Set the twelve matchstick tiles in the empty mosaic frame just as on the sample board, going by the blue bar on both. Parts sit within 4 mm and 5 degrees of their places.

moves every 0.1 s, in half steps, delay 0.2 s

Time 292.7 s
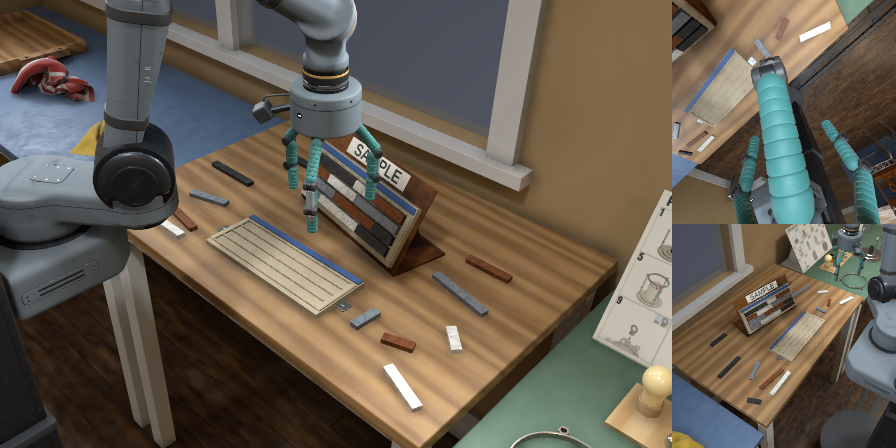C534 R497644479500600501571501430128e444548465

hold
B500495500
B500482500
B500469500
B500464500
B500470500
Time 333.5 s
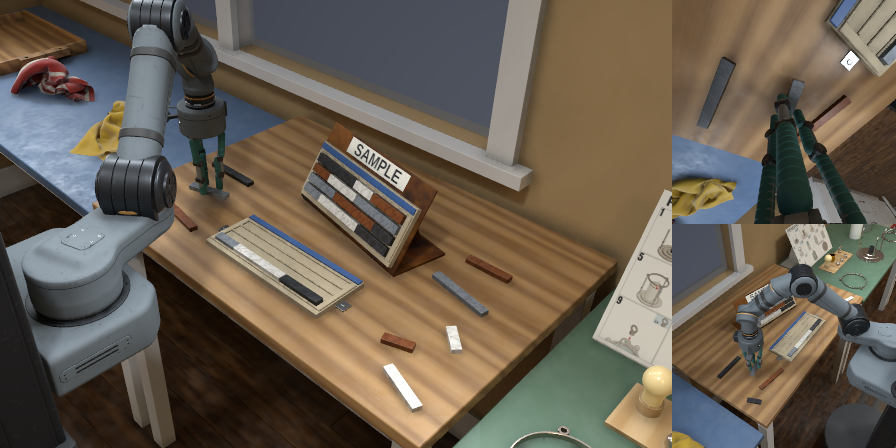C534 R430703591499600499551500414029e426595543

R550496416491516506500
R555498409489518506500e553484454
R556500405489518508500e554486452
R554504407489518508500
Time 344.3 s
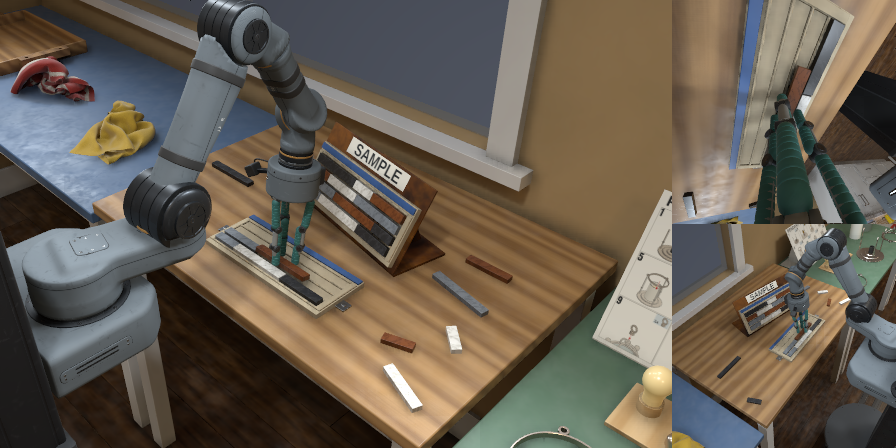C534 R476707529488599488527492404029e462587510

hold
hold
R500500500500500500510
hold
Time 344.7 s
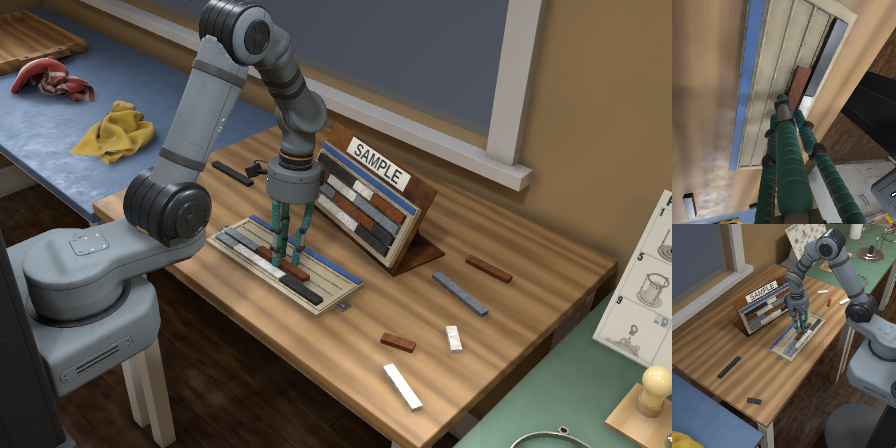C534 R476707529488599488527492404029e463588510

hold
hold
hold
hold
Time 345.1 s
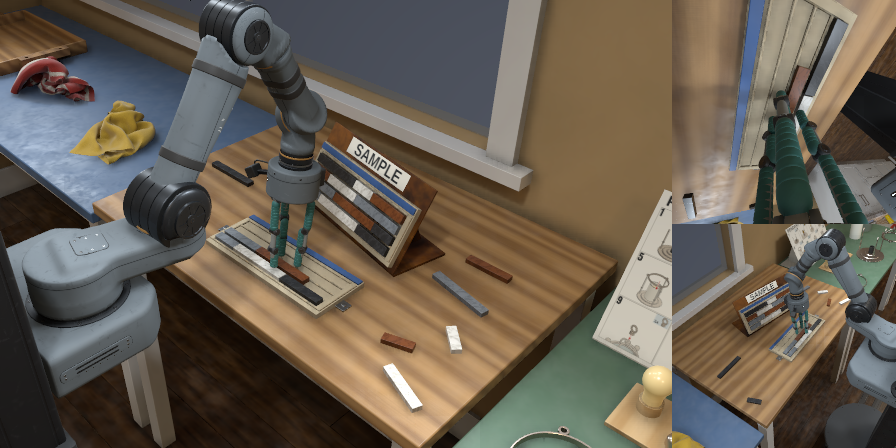C534 R476708529488599488527492404039e463588510

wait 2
R500484500500500500505
R498470500500500500514
R491470506500494500500
R480478516500488498500
R468488526500480498500
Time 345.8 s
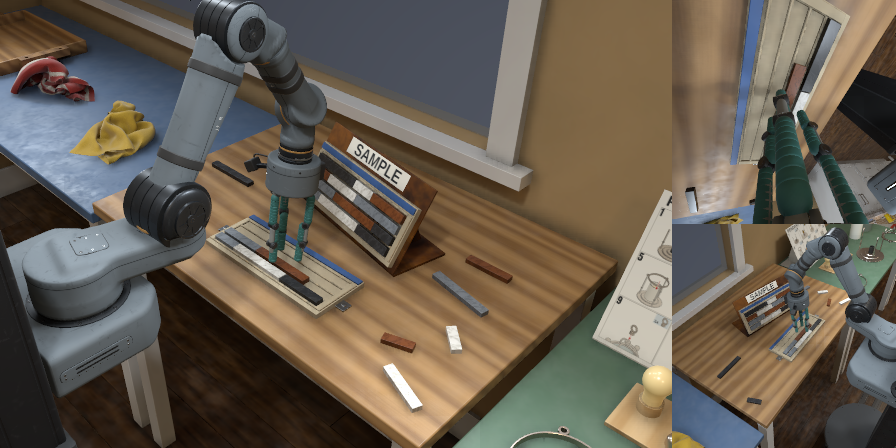C534 R475703529488599488529492405050e460585508

R459496532500472500500
R452500539502468500500
R449500542504466499500
R445500545504464499500
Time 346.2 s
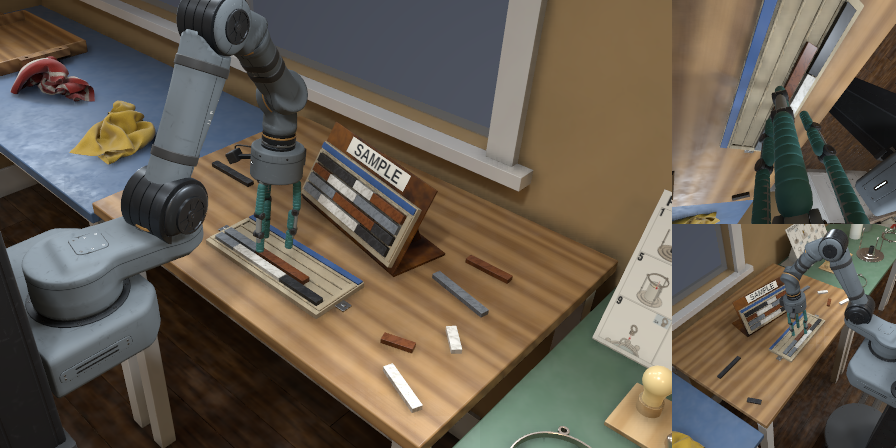C534 R467701536492599487547492412053e453584512

R445500545502464500500
R445500545502464500500
R447500544504466499500
R447500544504466499500
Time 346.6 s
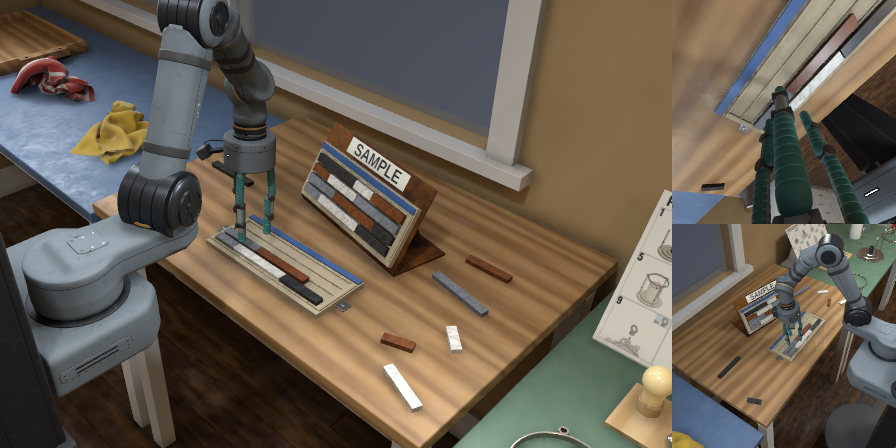C534 R456701545496599487567493426053e446584517

R445500545504464499500
R445500545504464501500
R445500545504464501500
R445500545502464502500
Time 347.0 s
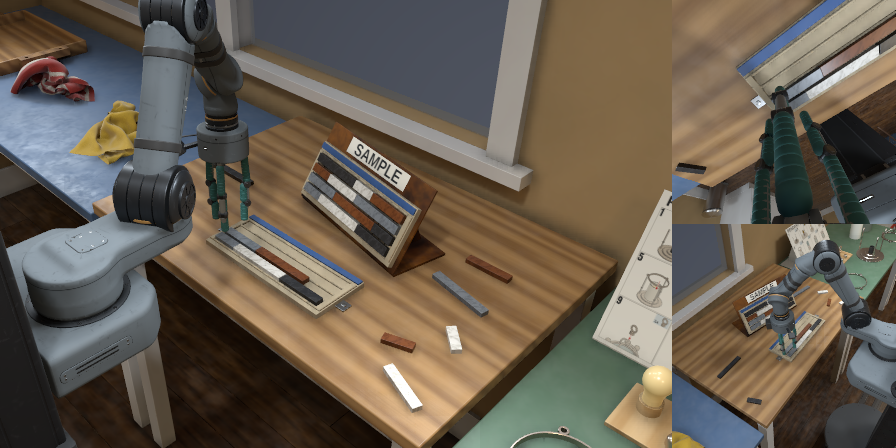C534 R442701556500599489586494450053e435585524

R445500545502466502500
R445500545504466501500
R447500542504464501500
R447500544504464501500
